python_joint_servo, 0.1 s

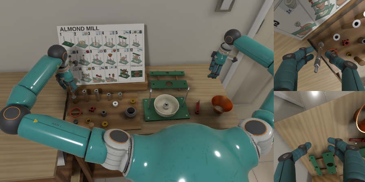R joints 105 79 -66 91 101 -90 -127, 562 -294 104, 3 11 -99, -96 27 0, 44, tips 0 -31 145, 12 30 147, -12 30 146. L joints 93 105 -58 101 -79 88 -107, 482 457 127, 9 4 -99, -64 -76 -9, 29, tips 0 24 145, 12 -23 147, -12 -23 147. Torso joints 368. Base. Camera -191 207 890, 63 -8 -77, -9 -100 2
right.servo_j([1.838, 1.375, -1.146, 1.584, 1.766, -1.568, -2.209])
right.gripper.move(0.044)
right.move_thumb(0.000, -0.031, 0.145)
right.move_index(0.012, 0.030, 0.147)
right.move_middle(-0.012, 0.030, 0.146)
left.servo_j([1.621, 1.827, -1.019, 1.771, -1.386, 1.532, -1.871])
left.gripper.move(0.029)
left.move_thumb(0.000, 0.024, 0.145)
left.move_index(0.012, -0.023, 0.147)
left.move_middle(-0.012, -0.023, 0.147)
torso.move(0.368)
base.move(0.000, 0.000, 0.000)

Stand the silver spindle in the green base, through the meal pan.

right.servo_j([1.828, 1.374, -1.147, 1.590, 1.759, -1.557, -2.206])
left.gripper.move(0.030)
